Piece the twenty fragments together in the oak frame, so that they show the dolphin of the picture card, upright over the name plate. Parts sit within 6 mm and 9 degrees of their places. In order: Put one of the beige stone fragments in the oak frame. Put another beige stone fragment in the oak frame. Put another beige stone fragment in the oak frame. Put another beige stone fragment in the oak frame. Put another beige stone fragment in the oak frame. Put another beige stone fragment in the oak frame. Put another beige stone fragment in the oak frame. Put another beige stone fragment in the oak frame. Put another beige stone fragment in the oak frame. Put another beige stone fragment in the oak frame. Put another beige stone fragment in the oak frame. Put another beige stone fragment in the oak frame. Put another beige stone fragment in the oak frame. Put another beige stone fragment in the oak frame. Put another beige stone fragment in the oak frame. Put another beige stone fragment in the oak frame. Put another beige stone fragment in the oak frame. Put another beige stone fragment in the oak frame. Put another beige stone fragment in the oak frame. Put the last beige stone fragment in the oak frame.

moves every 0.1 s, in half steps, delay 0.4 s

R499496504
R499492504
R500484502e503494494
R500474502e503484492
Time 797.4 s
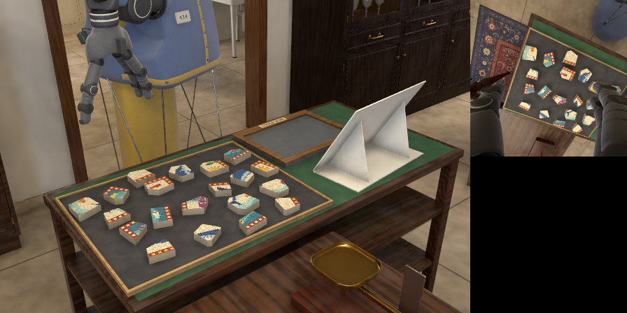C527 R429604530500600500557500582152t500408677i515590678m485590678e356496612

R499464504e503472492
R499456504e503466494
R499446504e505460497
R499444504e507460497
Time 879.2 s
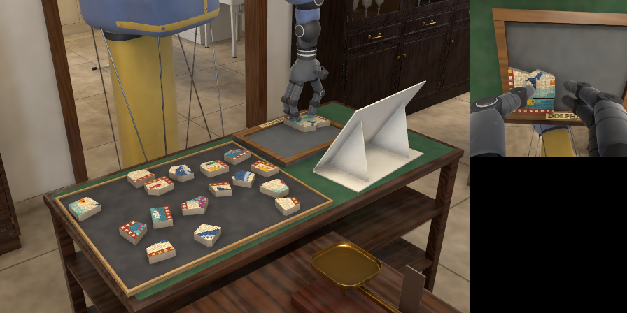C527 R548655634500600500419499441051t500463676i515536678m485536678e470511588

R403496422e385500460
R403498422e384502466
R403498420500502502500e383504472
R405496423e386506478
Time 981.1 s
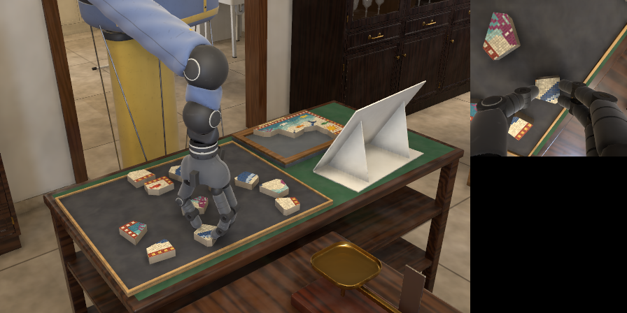C527 R480664491500600500589500454034t500471676i515527678m485528678e414541572

hold
Rt500505500i500495500
Rt500505500i500495500m500493499
Rt500505500i500495500m500494499
Rt500499500i500499500m500498500
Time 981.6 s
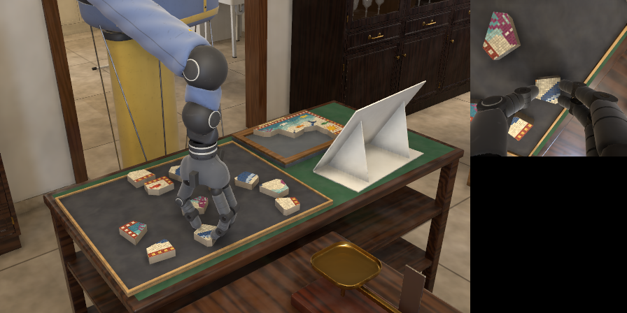C527 R480664491500600500589500454031t500473677i515526678m485527679e414541572

Rt500505498i500497498m500495498
Rt500509496i500493497m500492497
Rt500513495i500491496m500489496
Ri500490497
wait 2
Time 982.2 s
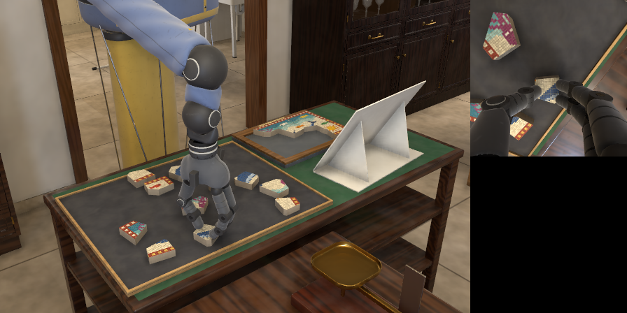C527 R480663491500600500589500454025t500476677i515522678m485524678e414541572

R499484504
R501468506
R504454513500492500500
R509448522500484500500
R515454533500474500500
R521468546500462502500
R531484561500448502500
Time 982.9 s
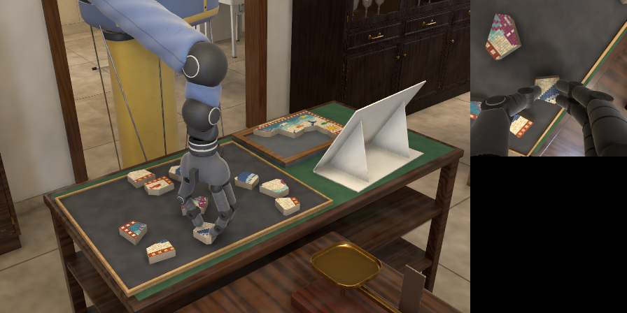C527 R480660492500600500589500454024t500476677i515522678m485524678e412538572

R538494571502440500500e508488499
R539496573502438500500
R537494574502436500500
R537494574502434500500
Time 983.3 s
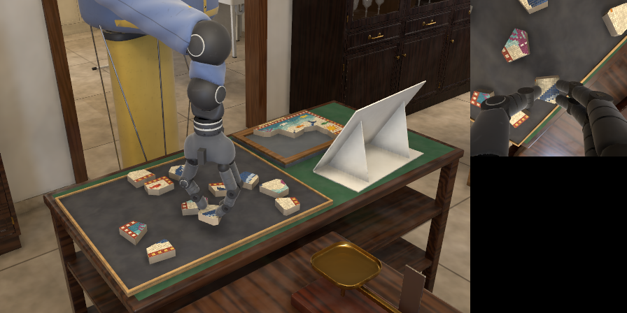C527 R485652499500600499597500477024t500476677i515522678m485524678e408533571

R537496574502436500500
R541496577502436500500
R541496575500436498500
R539496575500436498500
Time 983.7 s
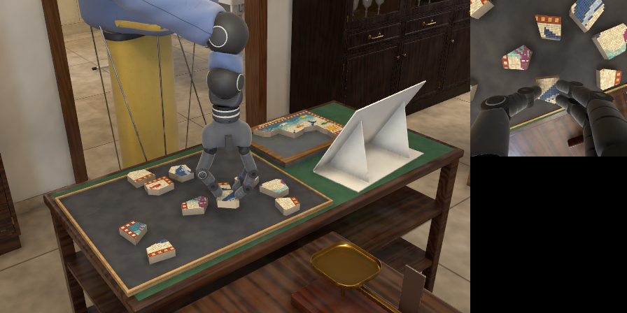C527 R494652515500600500597500525024t500476677i515522678m485524678e407530571

R537496574502436500500e528484500
R539496575502436500500e538484504
R539494575502436500500e536488503
R539496575502434500500
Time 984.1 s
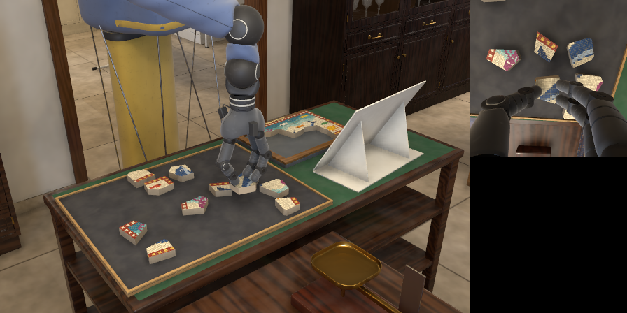C527 R503652530500600499574500568024t500476677i515522678m485524678e409529571

R539496573500436500500
R539496575500438500500
R539496575502436500500
R539494575502434500500e543486507
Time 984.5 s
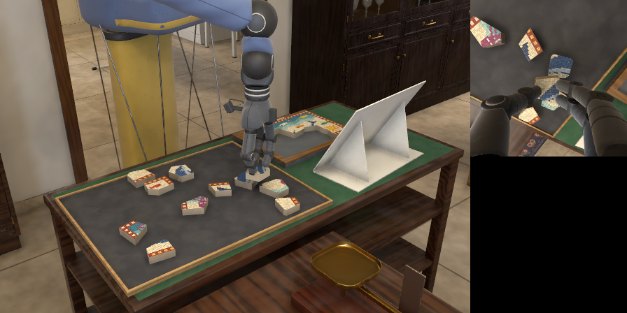C527 R512652546500600500532500595024t500476677i515522678m485524678e416525572

R537496574500436498500e545486509
R539496575500436498500
R537496574502436500500
R539494573502436500500
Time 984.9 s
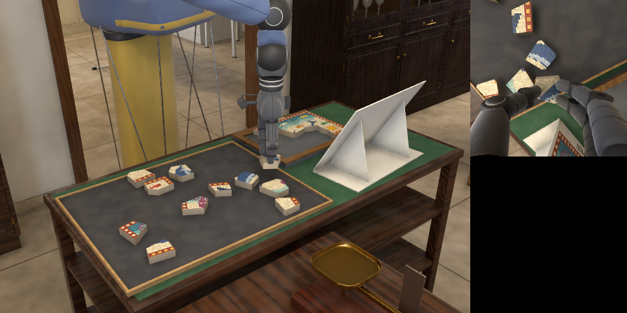C527 R521652561499600500484500599024t500476677i515522678m485524678e424522573

R541498575500436500500
R539496575500436500500e556488515
R537496574502436500500e558484517
R539496577502436498500
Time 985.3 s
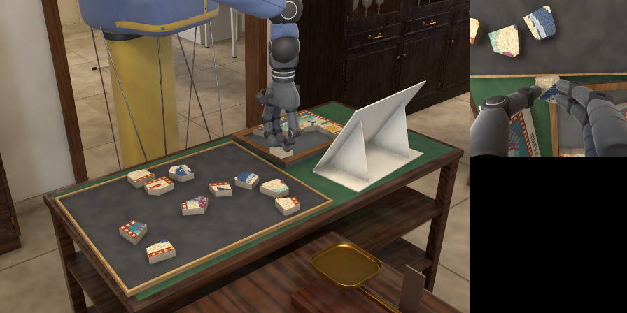C527 R530652577500600500439500579024t500476677i515522678m485524678e434519574

R539498575500436498500
R537494573500436500500
R539494573500436500500
R541498575500436500500e564488528
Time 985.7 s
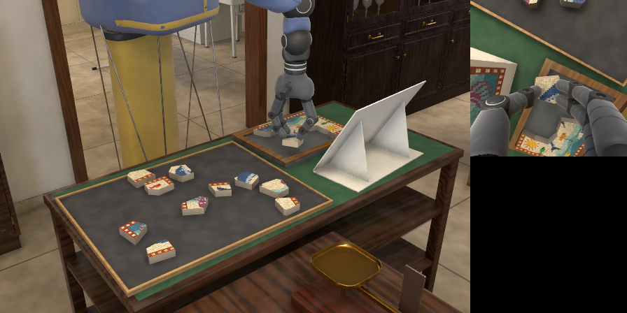C527 R539652592499600500409499541024t500476677i515522678m485524678e446516578

R537502574500436500500e564490530
R534506568500442498500e558496529
R529510559502450498500
R522510544502462500500
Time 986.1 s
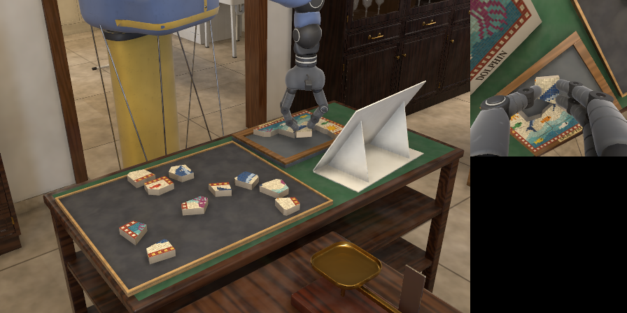C527 R549652608500600500400500493024t500476677i515522678m485524678e460513583

R515510535500472500500
R511508524500482498500
R506504515500490498500
R503500507500496500500
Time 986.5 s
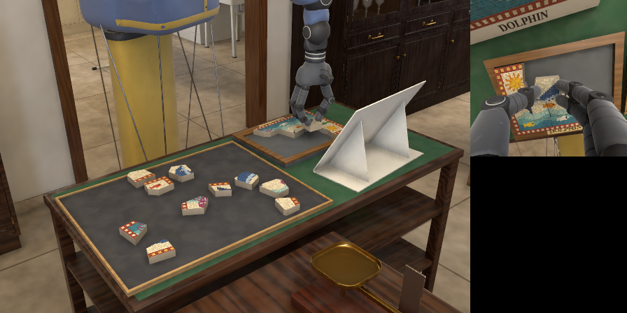C527 R557654621500600500411500453024t500476677i515522678m485524678e471512588

R501496504500498500500
hold
hold
hold
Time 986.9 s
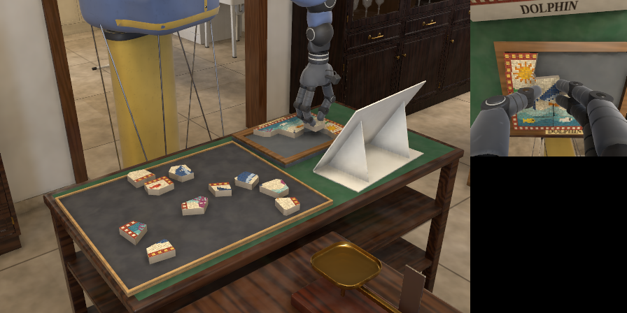C527 R559656625500600500418500443024t500476677i515522678m485524678e474512590

hold
R500498502
R500498500
hold
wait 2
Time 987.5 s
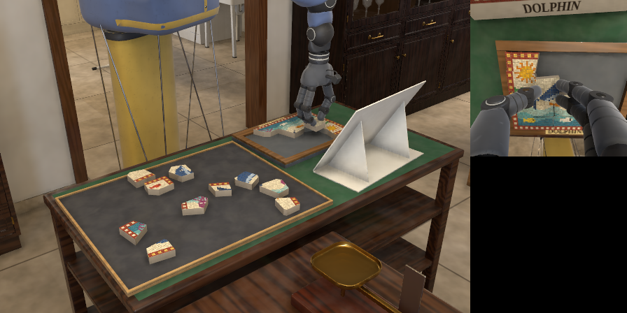C527 R559656625500600500418500443024t500476677i515522678m485524678e474512590

R500498502
R499502504
R497504504
R498506502
R500508502
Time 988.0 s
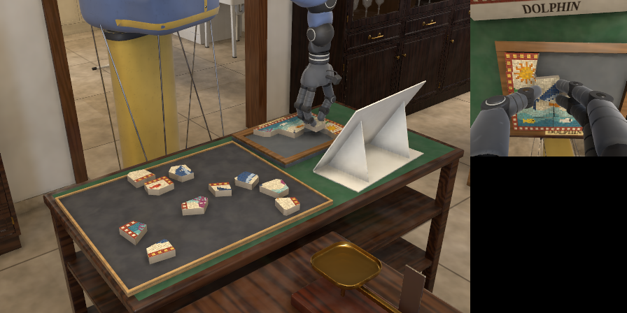C527 R559657624500600500418500443024t500476677i515522678m485524678e474512590

R500508502
R500508502
R499508504
R499506506
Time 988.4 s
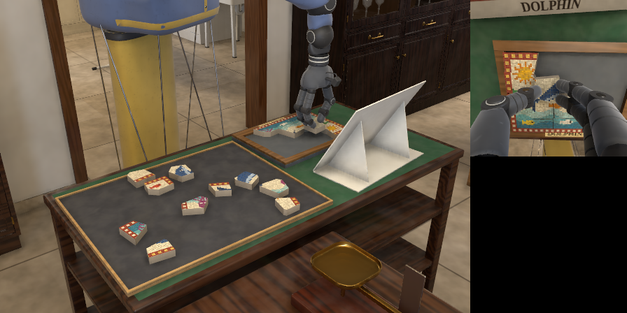C527 R559659625500600500418500443024t500476677i515522678m485524678e474514590

R497504508
hold
hold
R499498504t500511496i500492497m500491497
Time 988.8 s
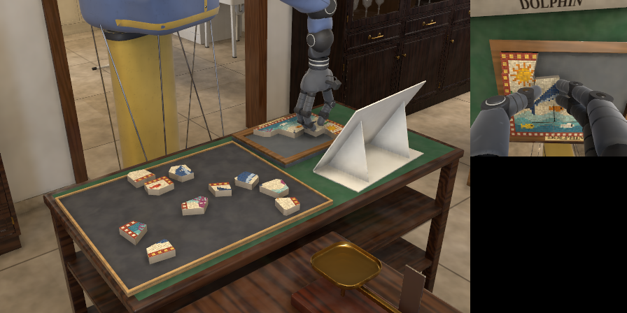C527 R559661625500600500418500443024t500476677i515522678m485524678e475515590

Rt500505498i500497498m500495498
Rt500498499i500503499m500501499
R500496502t500496500i500505500m500503500
Rt500495500i500506500
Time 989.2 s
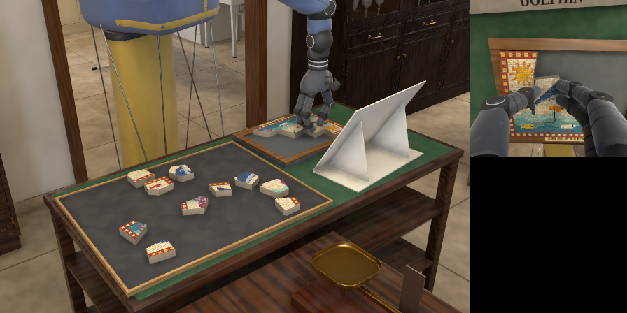C527 R559661625500600500418500443024t500476677i515522678m485524678e475516590

Rt500497501i500503501
hold
hold
R498488502t500498500i500502500m500502500
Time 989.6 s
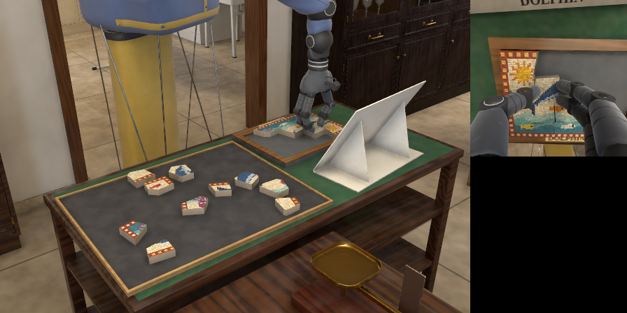C527 R559662625500600500418500443031t500473676i515526678m485526678e475516590

R498476500
R493468491500498500500
R487468478t500497500i500503500m500504500
R478472458500496500500t500493500i500507500m500507500
R471480441500494500500t500494500
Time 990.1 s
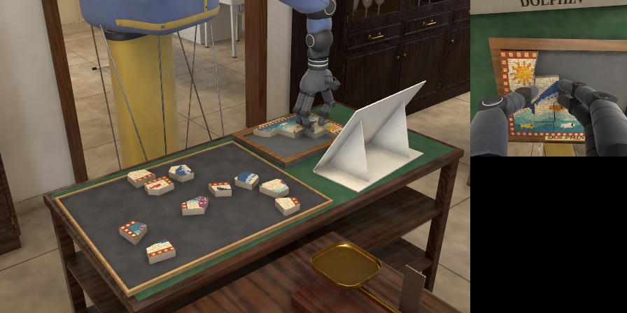C527 R559659625500600500418500443035t500470677i515528678m485528678e474514589

R459490421500492500500
R453496408500490502500e427526464
R448496401498490502500e421532464
R449498399498492500500e430516471
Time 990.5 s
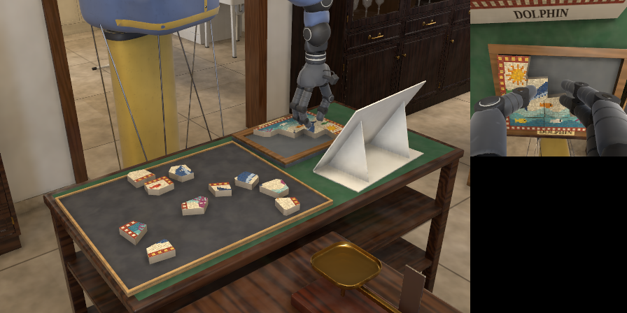C527 R554654616500600500420501440047t500464677i515534678m485534678e466511586

R453492400500492500500e441500479
R450498401500490502500e435524476
R449498399498490500500e437528478
R448498401498490500500e444514483
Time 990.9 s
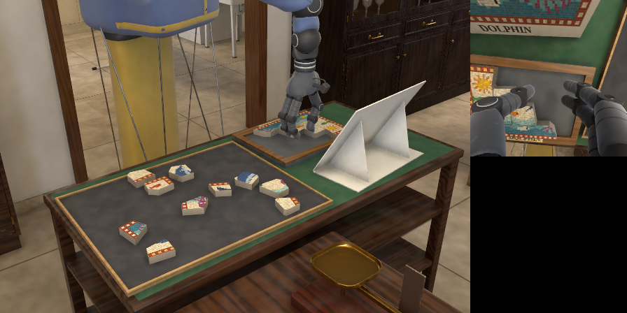C527 R543654595500600500424500435049t500463677i515536678m485535678e449514579

R450496401498490500500e455504489
R450494401498492500500e457510489
R455494412500492500500e459526490
R461494423500492502500e465530491
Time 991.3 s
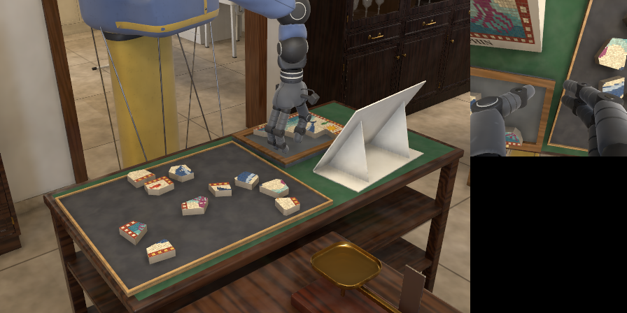C527 R531654573500600500430500429050t500463677i515536678m485535678e435517575

R469494441498494502500e479518495
R478492458e494500499
R486494476498498500500
R492494487
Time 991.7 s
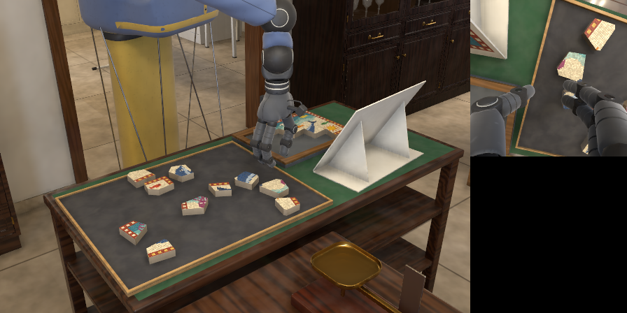C527 R521653553500600501434501424050t500463677i515536678m485535678e425520573

R495496495
hold
hold
hold
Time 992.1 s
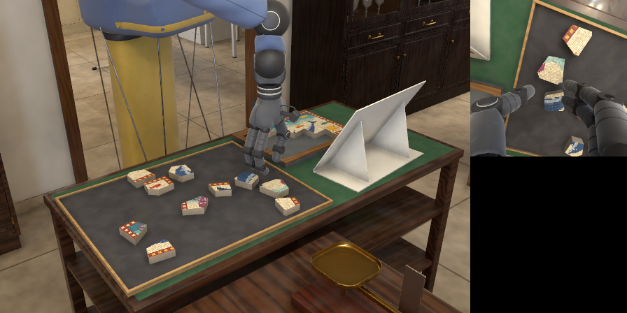C527 R517653546500600500436500423050t500463677i515536678m485535678e422519573

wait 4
R506504499t500503499i500498499m500498499
R511512496t500506499i500495499m500495499
R515520492t500502500i500498500m500498500
R518522489t500499500
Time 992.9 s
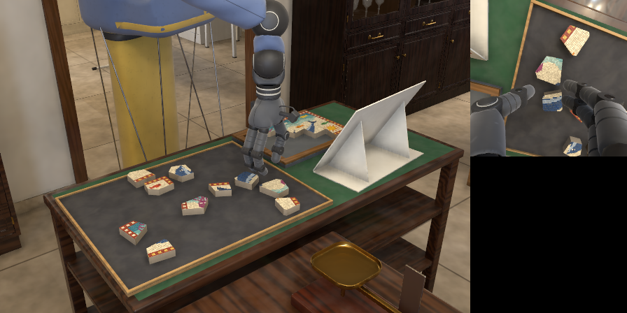C527 R517653545500600500436500423050t500463677i515536678m485535678e422519573

R518522489m500501500
R513522492m500501500
R507520497
R502516502
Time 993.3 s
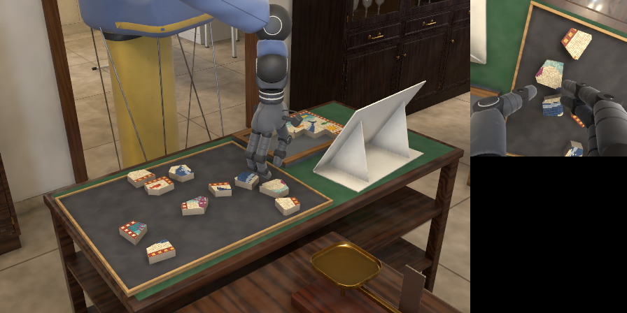C527 R520657543500600500436500423043t500467676i515533678m485532678e427522573

R497510504
R497504504
R499500504
hold
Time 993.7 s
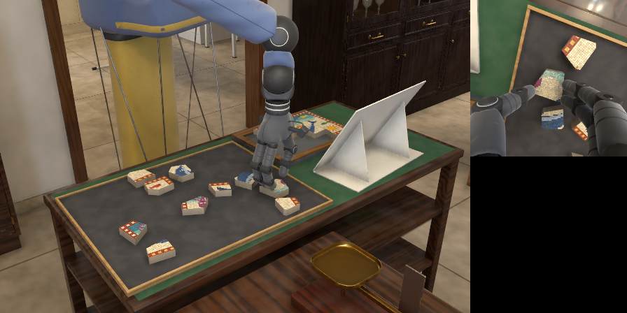C527 R522662541500600500436500423046t500465676i515533678m485533678e430525574

hold
Rt500504500i500495500m500495500
hold
Rt500504500i500495500
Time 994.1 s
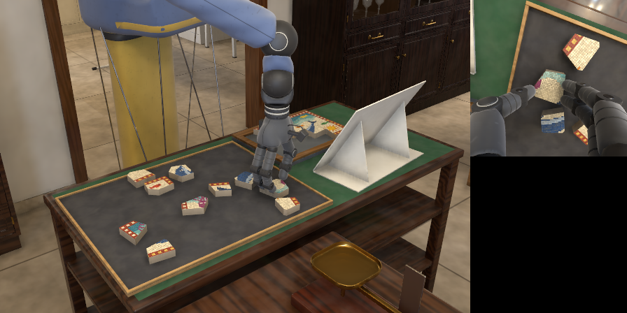C527 R522664542500600500436500423046t500465676i515533678m485533678e430525573

Rt500504500i500495500m500495500
Rt500504500i500495500m500500501
Rt500504500i500494500m500501500
Rt500499500i500494500
Rt500502499i500497499m500497499
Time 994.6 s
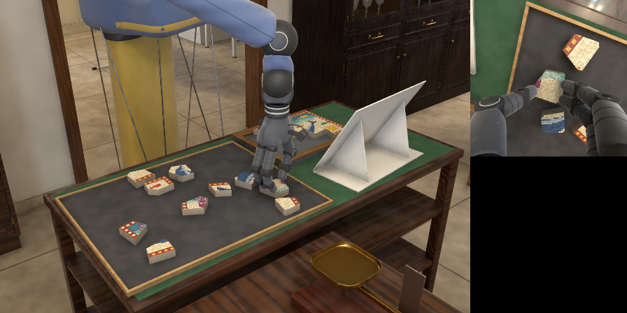C527 R522663542500600500436500423038t500469676i515530678m485529678e430525573

Rt500507498i500494498m500493499
Rt500512497i500491497m500490498
Rt500513496i500490497m500490497
Rm500490497
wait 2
R499484504
R499468504
